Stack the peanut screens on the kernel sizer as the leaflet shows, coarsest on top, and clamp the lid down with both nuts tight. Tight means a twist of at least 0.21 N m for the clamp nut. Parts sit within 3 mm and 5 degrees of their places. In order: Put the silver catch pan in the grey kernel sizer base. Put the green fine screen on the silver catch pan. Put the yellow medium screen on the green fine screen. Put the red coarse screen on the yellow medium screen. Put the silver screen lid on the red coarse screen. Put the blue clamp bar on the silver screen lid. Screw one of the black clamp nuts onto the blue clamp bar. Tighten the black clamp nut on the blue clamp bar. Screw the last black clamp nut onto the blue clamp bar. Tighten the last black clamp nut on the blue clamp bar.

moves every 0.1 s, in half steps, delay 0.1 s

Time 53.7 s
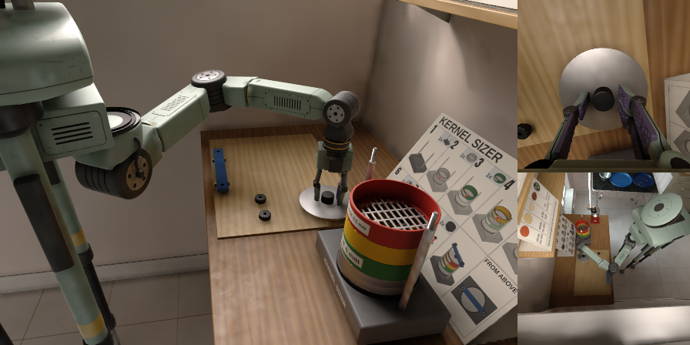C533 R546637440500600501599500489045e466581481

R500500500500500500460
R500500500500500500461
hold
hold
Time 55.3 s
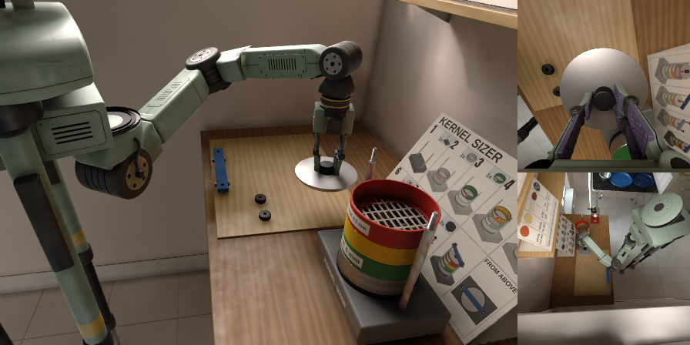C533 R538603427501600500599499488032e466564477

R457418432
R459420431499504503500
R463424425
R469430415500504500500
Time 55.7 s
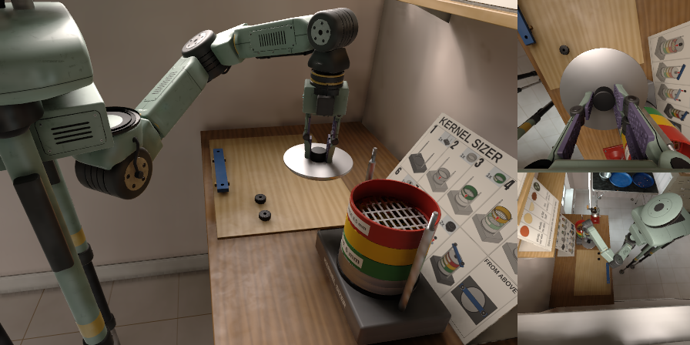C533 R529587412500600500599500486032e467553471

R480442405e534460452
R490458395498504501500
R503476394e558480438
R512490389500504500500e575498431
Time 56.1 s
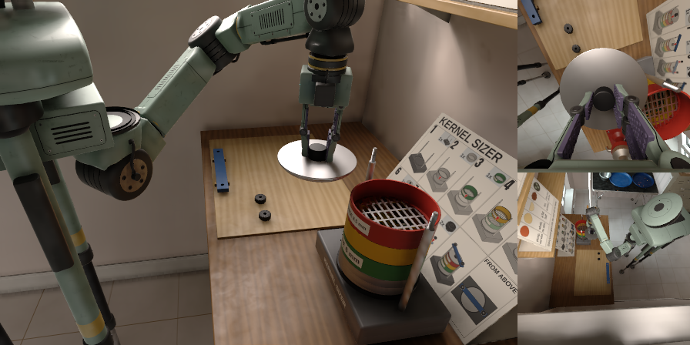C533 R527577390500600500599500484032e476545459

R528496395500504500500e574502425
R550500408e567498420
R570502434498502501500
R585502469499502503500
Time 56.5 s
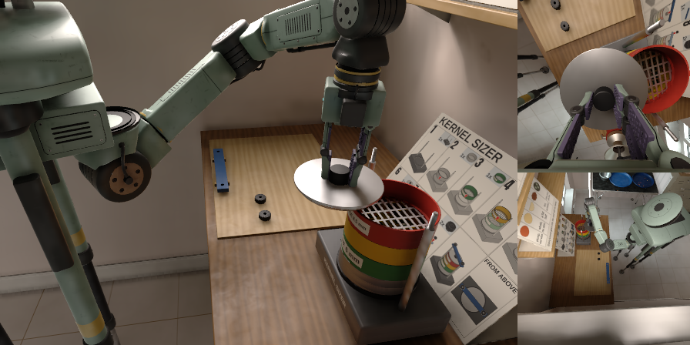C533 R536577371498600501598502481032e491545443

R594502496
R593504512501500502500
R577506515
R550514511500500500500
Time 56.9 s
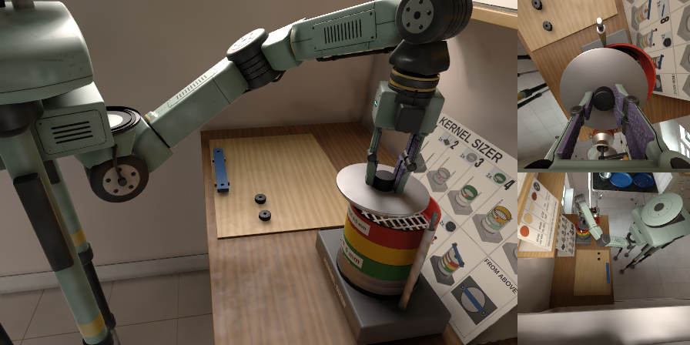C533 R554578371496600501598505481032e498548432

R526518507
R512512505
hold
hold
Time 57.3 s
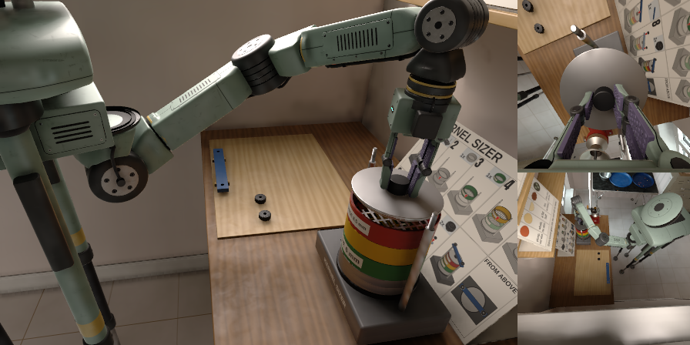C533 R558580372496600500598504481032e499550431

hold
R500504500503500501500
R500508500
R500512500
R500512500500498500500
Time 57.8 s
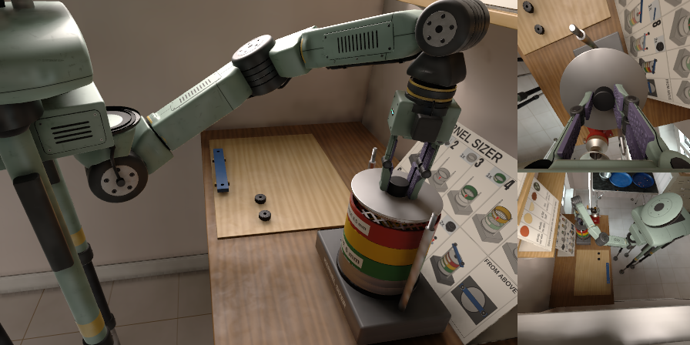C533 R558582372496600502598505481032e499550431

R500510500
R502506499
R502504499
R502502499
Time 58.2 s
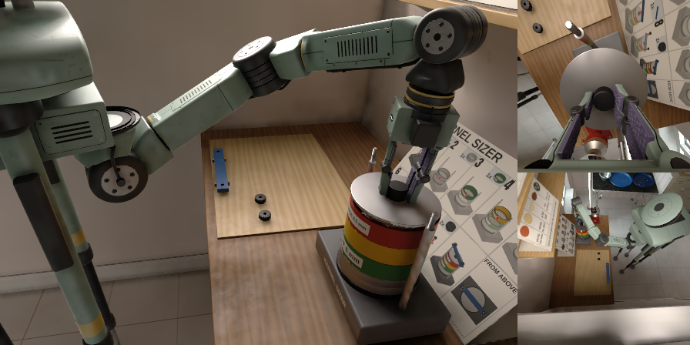C533 R558584372495600502598505482032e500551431

R502504499499500498500
R500506500500500496500
R498508501500500496500
R496508502498500496500
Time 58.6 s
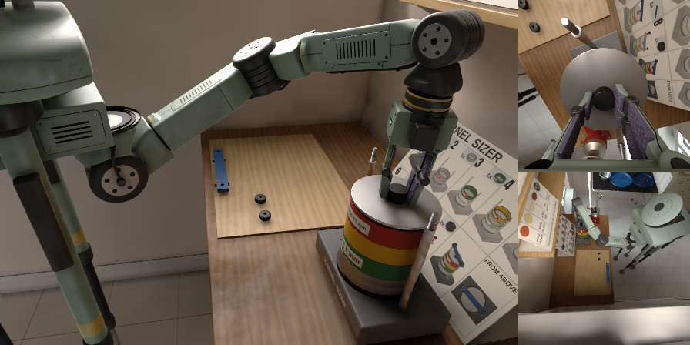C533 R558585372498600502598502482032e499551433

R498506501498500496500
hold
R500502500
hold
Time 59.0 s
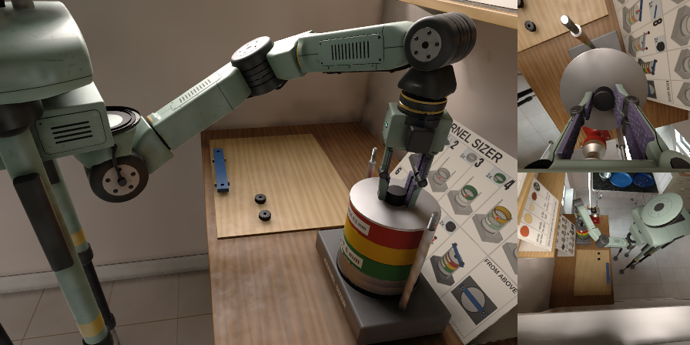C533 R558586372500600501598500482032e499551434

hold
R500502500500500500515
hold
hold
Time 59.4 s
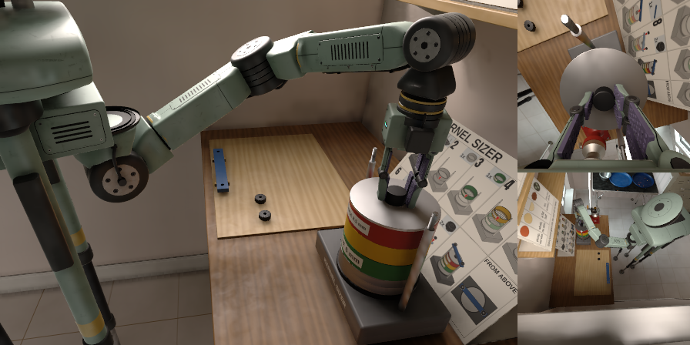C533 R558586372500600501598500482039e499551435

hold
hold
hold
R500490500
R500470500
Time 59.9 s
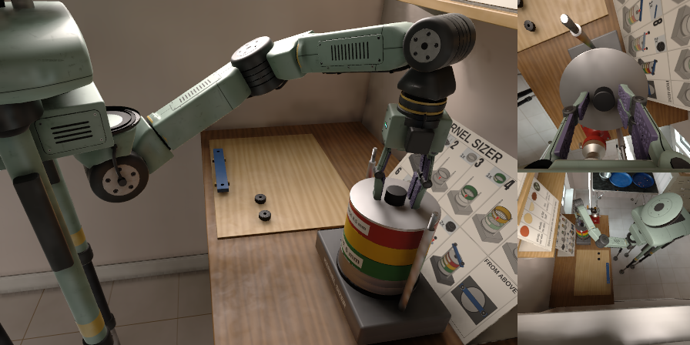C533 R558586372500600501598500482047e499551434

R485454505
R457448517497498499500
R429454528497494499500e460480549
R408464539500492500500
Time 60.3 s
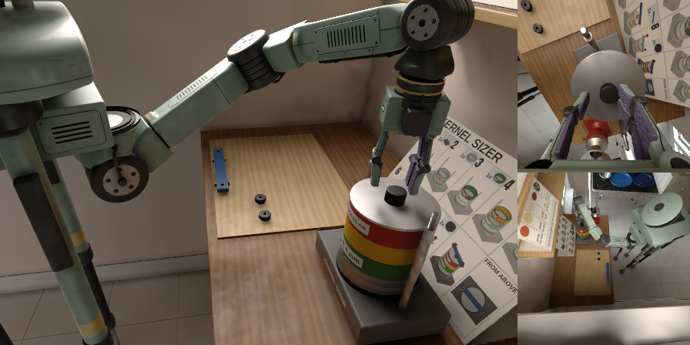C533 R552577374501600500599499483047e493546439

R399478544501492502500
R398488551501492502500
R403500562501492502500
R411516573499492503500e434516582
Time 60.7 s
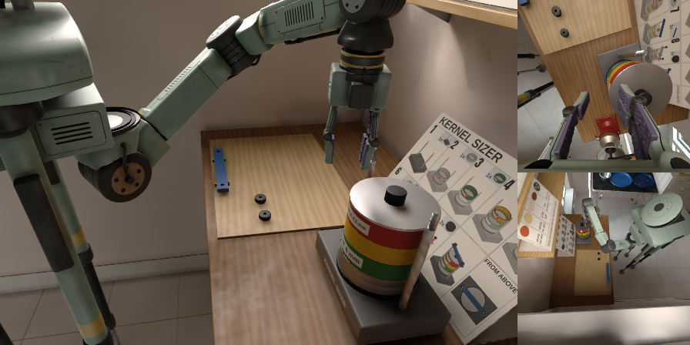C533 R531573384501600500599499489047e479543455

R422532581500492504500e435534584
R435544588500494504500
R443550588501494502500
R446552589501492502500
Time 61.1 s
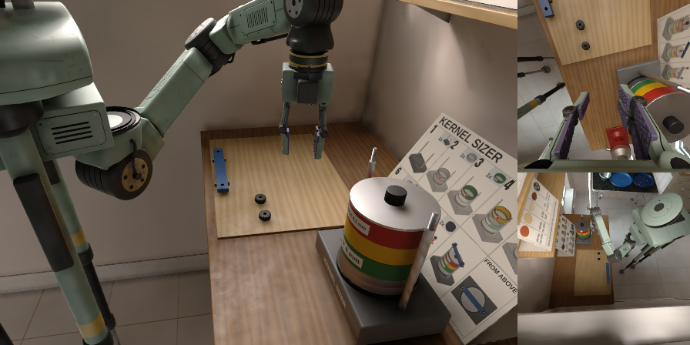C533 R516580401501600500600499494047e464552472

R448552588499492503500e411540560
R449554590499494503500e397534553
R448554588501494502500e396532543
R450552588501492502500e385522530
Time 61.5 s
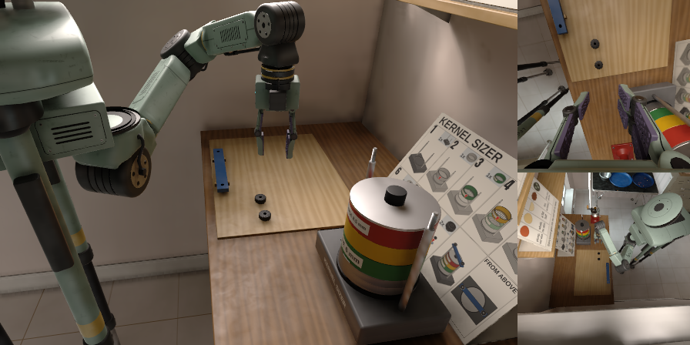C533 R505591420501600499600499499047e443560483

R448554588501492502500e382524523
R448552588501494502500e378516511
R448552588500494500500e386528505
R448552588503492501500e389526497
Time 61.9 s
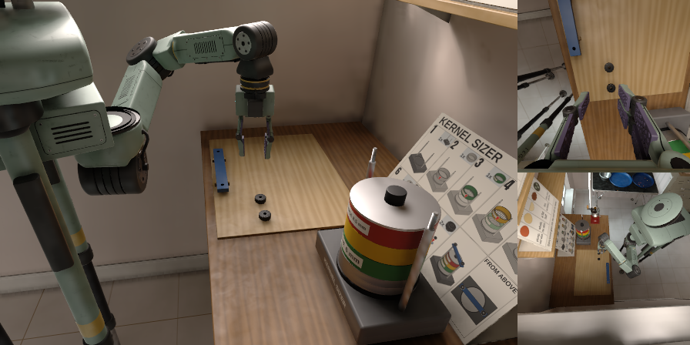C533 R494603439500600499600500504047e417565487

R450552588503492501500e395520487
R448552588501494502500e398524484
R448552588500494500500e403516475
R448552588502492499500e412518472
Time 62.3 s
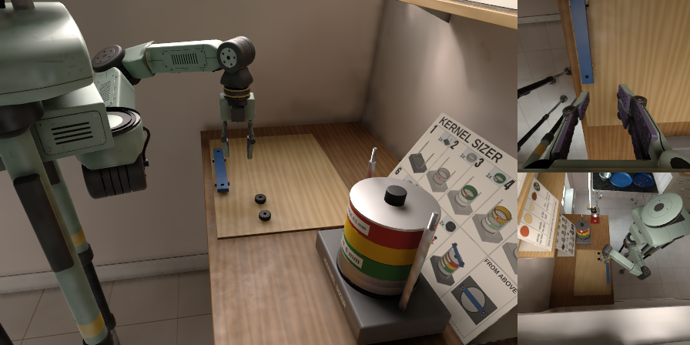C533 R483614457500600499600500509047e396570483

R451550585502492499500e425528475
R455546576500494500500e442540482
R463538565501496502500
R477524543503496501500
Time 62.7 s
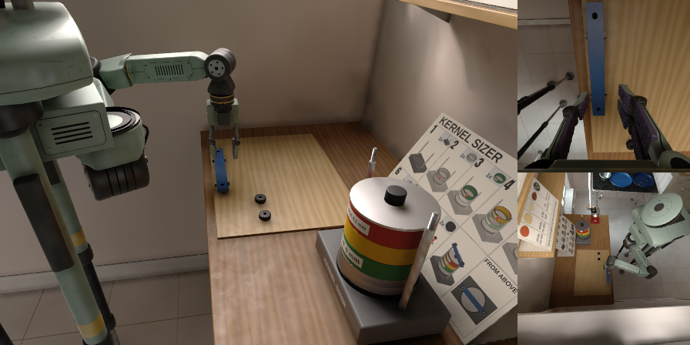C533 R473624475500600499599500514047e383577479

R487514524
R494506510
hold
hold
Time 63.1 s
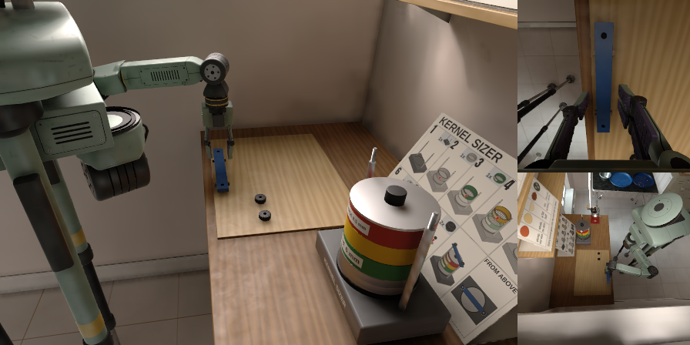C533 R470627479500600500599500515047e381578478

hold
R500514500
R500528500
R502542499
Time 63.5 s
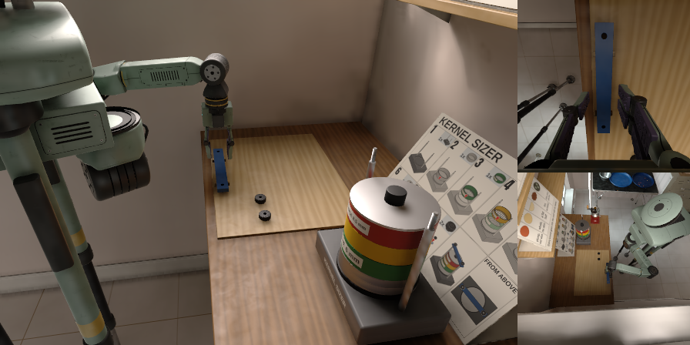C533 R470629479500600500599500515047e380579478

R502548499
R500542500
R500528500
R500514500
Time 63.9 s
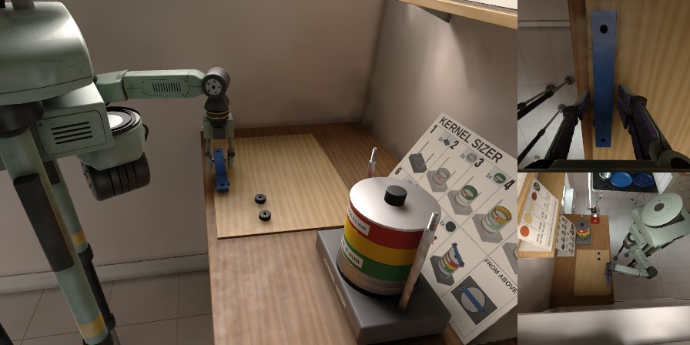C533 R470638479500600500599500515047e380583479

hold
hold
R500500500500500500460
R500500500500500500460
R500500500500500500460
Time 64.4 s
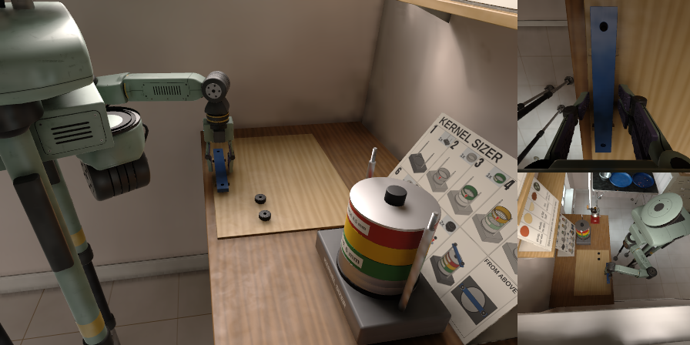C533 R470639479500600500599500515046e380583479

R500500500500500500460
R500500500500500500464
hold
hold
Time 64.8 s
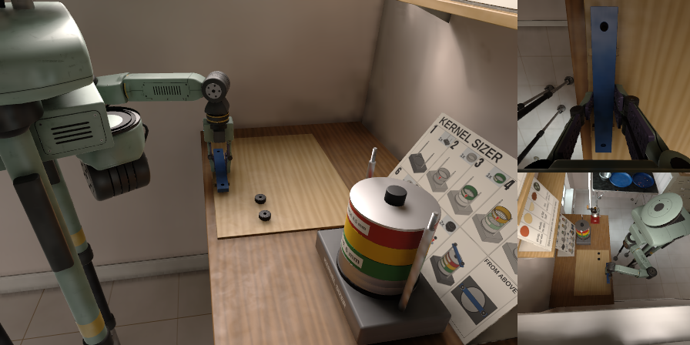C533 R470639479500600500599500515032e380583479

hold
R500496500
R500480500
R500458500
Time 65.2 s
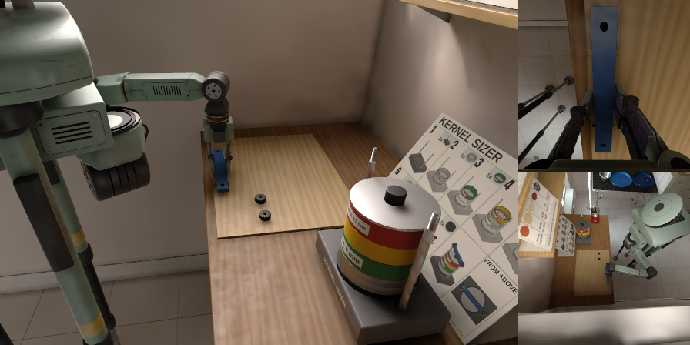C533 R470638479500600500599500515031e380583479

R504432496
R514414488
R536408473
R555416457e563450520
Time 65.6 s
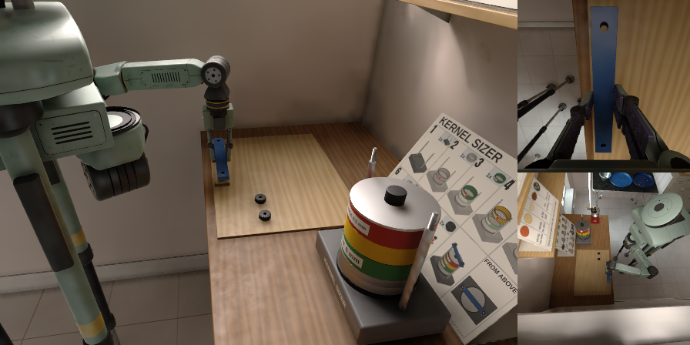C533 R472623478500600500599500516031e384573479

R569428446
R574438443
R579440438
R577440439
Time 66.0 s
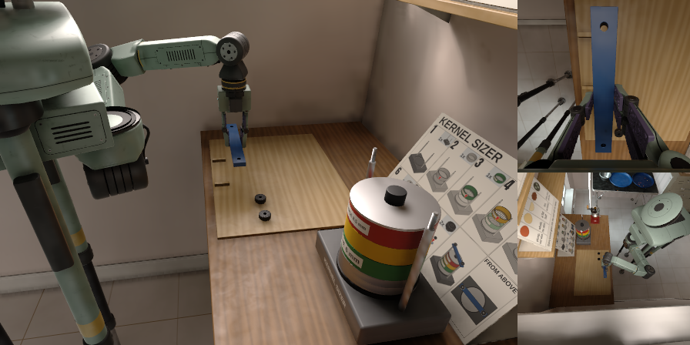C533 R487608466499600500599500516031e402562483

R577440439
R577440439
R579440438e600472495
R577442439e606490497
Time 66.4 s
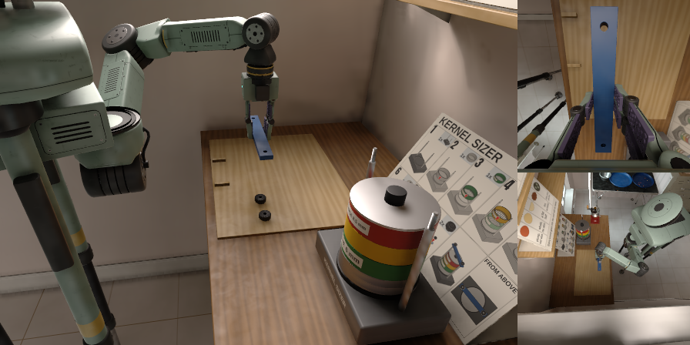C533 R503596453499600500599501516031e423552481

R577444439e600480486
R577442439e603478478
R579438438e606486472
R577442439e599482462
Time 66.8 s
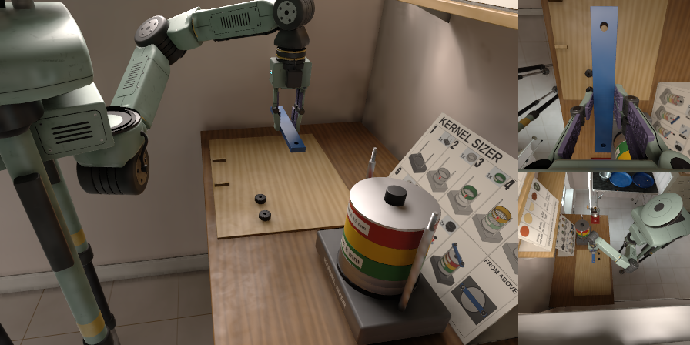C533 R520583440499600500599501515031e445549477

R577444435
R574446429e591478446
R567456420e594494447
R561470412e585494442
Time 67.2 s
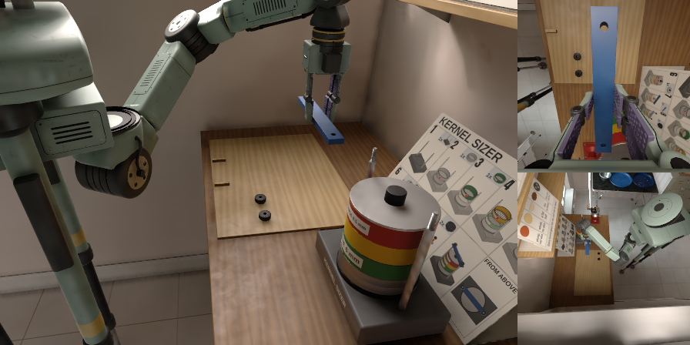C533 R536572426499600500599501516031e466544466

R550484403e569486437
R544490395e563486433
R539496394e558490433
R538498392e559496430
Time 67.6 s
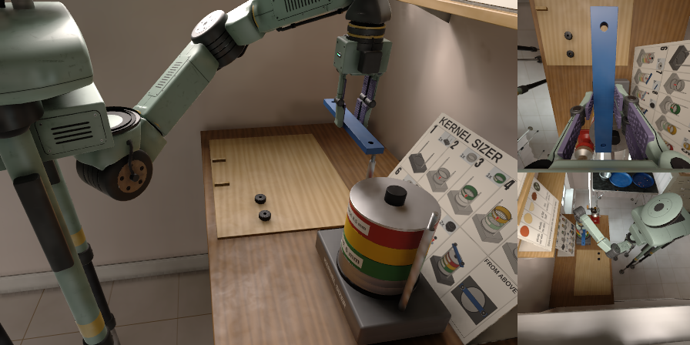C533 R546569405499600500599501516031e480542452

R538500392e559502426
R537500395e555504421
R535500400
R531502413
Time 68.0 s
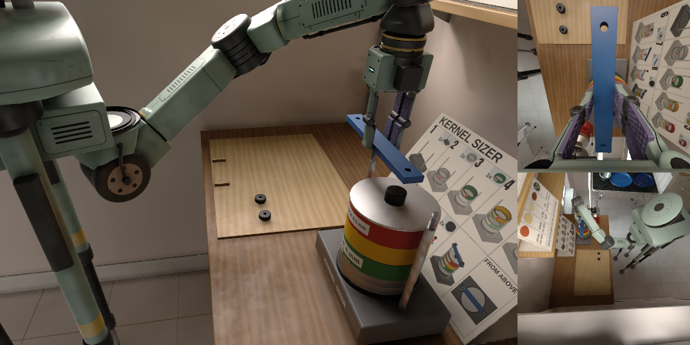C533 R554569383499600500599501516031e493542434

R519512444
R510522475
R504518494
hold
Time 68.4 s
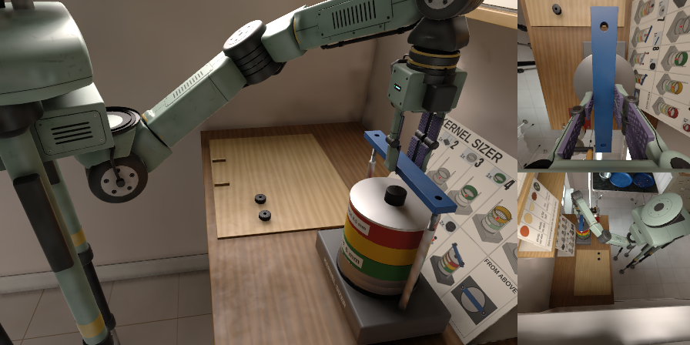C533 R558572372500600500599500515031e496544429

hold
hold
hold
R500502500
R500504500
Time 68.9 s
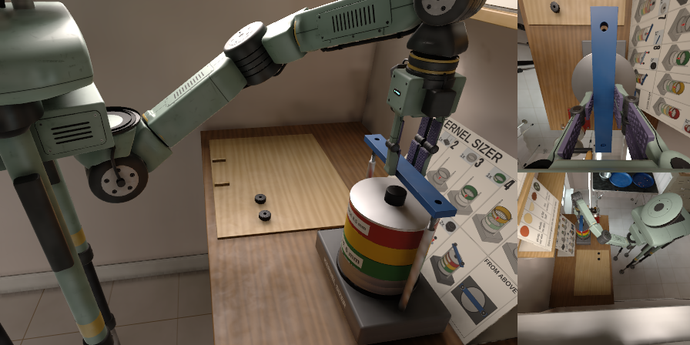C533 R558572372500600500599500515031e496544429

R500506500
R500508500
R500510500
R500510500
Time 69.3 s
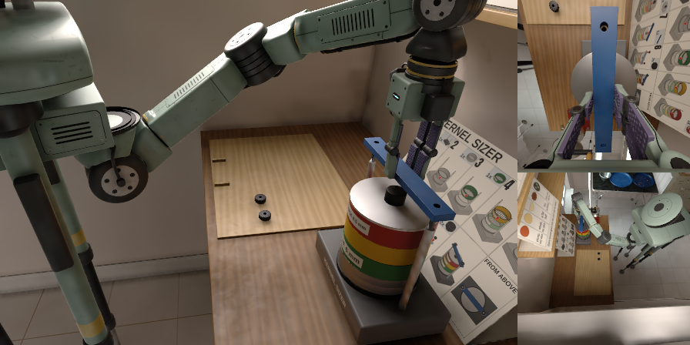C533 R558574372500600500599500516031e496544430

R498512501
R500512500
R500510500500500500500
R500510500
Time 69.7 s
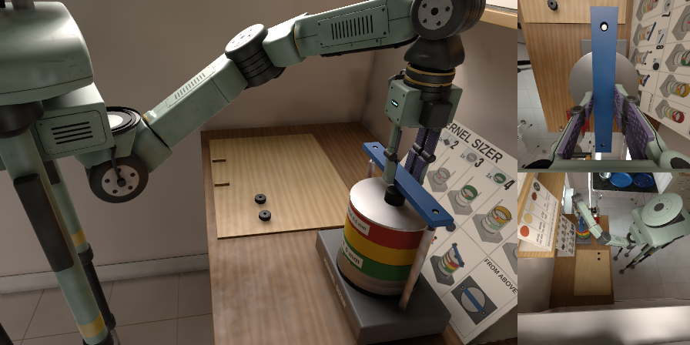C533 R558577372500600500599500516031e496545431

R500510500
R500510500
R498510501
R498510501
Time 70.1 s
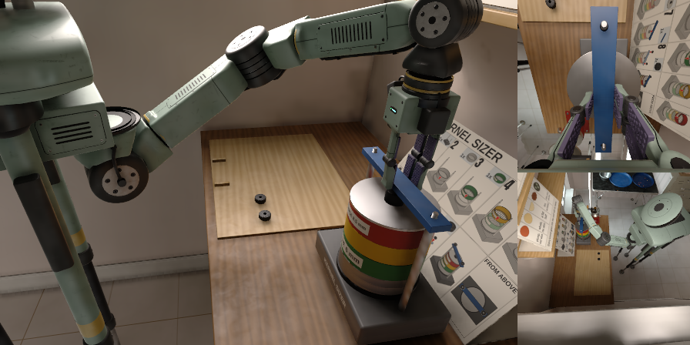C533 R558579372500600500599500516031e496546432

R500508500
R500508500
hold
R500502500
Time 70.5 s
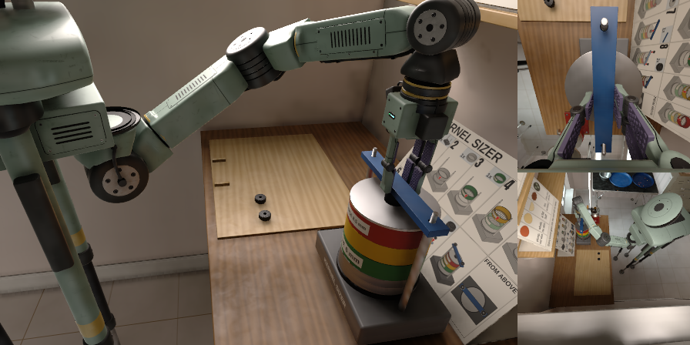C533 R558581372500600500599500516031e496547433

hold
hold
R500500500500500500514
hold
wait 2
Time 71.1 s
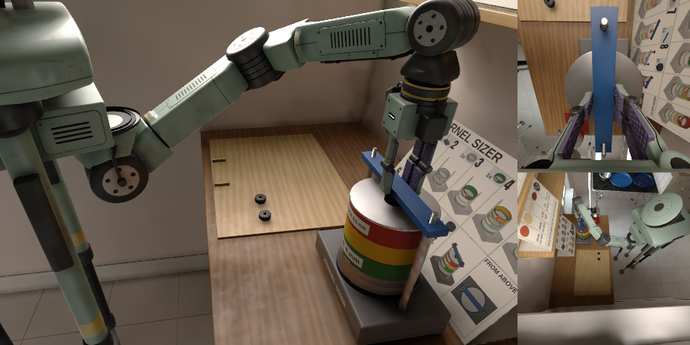C533 R558581372500600500599500516039e497547433

hold
hold
R500490500
R500472500
